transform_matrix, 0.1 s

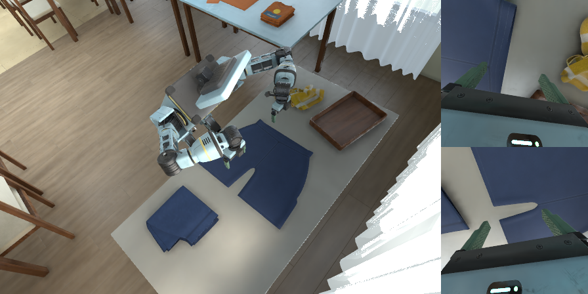R 488 -161 191, 0 0 -100, 0 100 0, 110. L 471 245 136, 0 0 -100, 0 100 0, 110. Base. Camera 999 -623 1404, -43 32 -84, 73 68 -11
right matrix: -1.000 0.000 0.001 0.488 0.000 1.000 0.000 -0.161 -0.001 0.000 -1.000 0.191; gripper: 0.110
left matrix: -1.000 -0.002 0.000 0.471 -0.002 1.000 0.000 0.245 0.000 0.000 -1.000 0.136; gripper: 0.110
base: 0.000 0.000 0.000

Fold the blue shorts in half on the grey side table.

base: -0.008 0.004 -0.001
